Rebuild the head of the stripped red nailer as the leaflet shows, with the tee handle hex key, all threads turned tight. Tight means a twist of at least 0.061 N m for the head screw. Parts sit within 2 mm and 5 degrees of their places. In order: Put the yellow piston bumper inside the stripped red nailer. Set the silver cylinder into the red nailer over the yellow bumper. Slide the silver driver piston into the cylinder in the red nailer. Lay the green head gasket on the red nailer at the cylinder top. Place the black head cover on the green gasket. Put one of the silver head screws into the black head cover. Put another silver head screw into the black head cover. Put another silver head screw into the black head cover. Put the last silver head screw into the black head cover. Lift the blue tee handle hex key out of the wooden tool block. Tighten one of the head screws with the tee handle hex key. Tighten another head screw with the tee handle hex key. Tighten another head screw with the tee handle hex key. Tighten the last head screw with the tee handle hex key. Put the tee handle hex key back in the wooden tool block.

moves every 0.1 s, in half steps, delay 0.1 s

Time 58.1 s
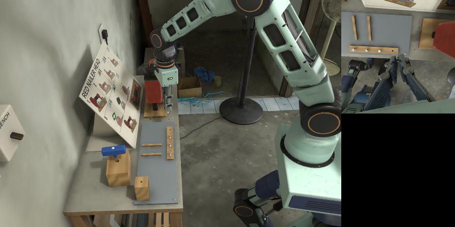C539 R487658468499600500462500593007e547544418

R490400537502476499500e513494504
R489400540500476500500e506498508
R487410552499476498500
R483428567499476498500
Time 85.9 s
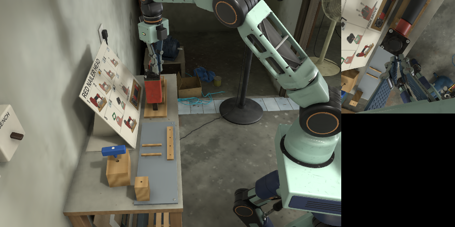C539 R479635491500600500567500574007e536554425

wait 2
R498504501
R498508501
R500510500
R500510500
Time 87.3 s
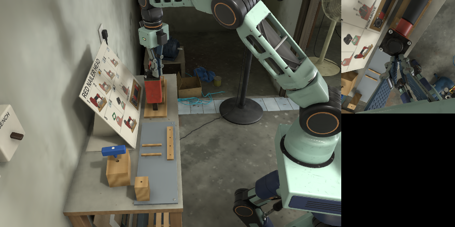C539 R478640491500600500567500574007e535556425

hold
hold
R499500498
hold
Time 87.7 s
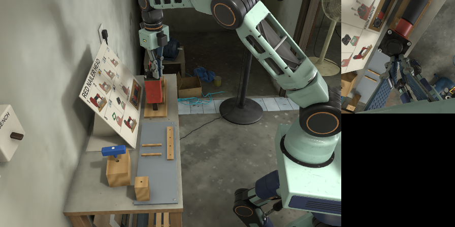C539 R479641491500600500567500574007e535556425

hold
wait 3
R499500498500500500510
hold
hold
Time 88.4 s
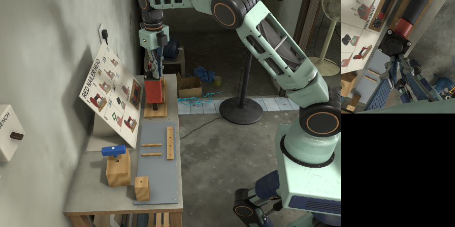C539 R478641491500600500567500574015e535556425

hold
hold
hold
R498480496
R496462488500498500540
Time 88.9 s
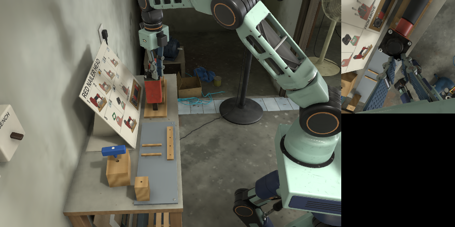C539 R478641491500600500567500574017e535555425

R489460470500488500540
R479468452500478500540
R479482450500470500540
R483494455500466500540
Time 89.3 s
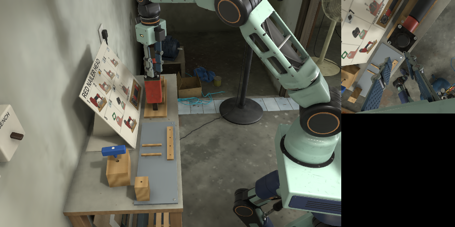C539 R475633483500600500558500581050e538552421

R484500461499464498535
R484500461499464498500
R484500461500464500500
R484500461500464500500
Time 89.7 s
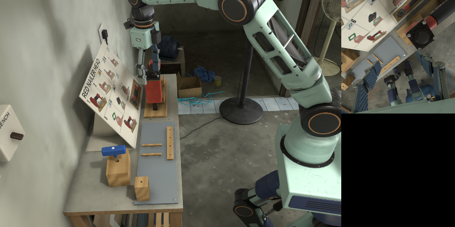C539 R472633474500600500534500594092e539550418

R485502463500466500500
R483504464498466501500
R484504461498464501500
R484506461500464500500
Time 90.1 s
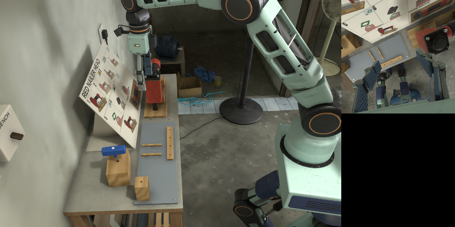C539 R468633466500600500508500600092e540549415

R485508463500464500500
R485508463500464500500
R486508464500466500500
R485508463500464500500
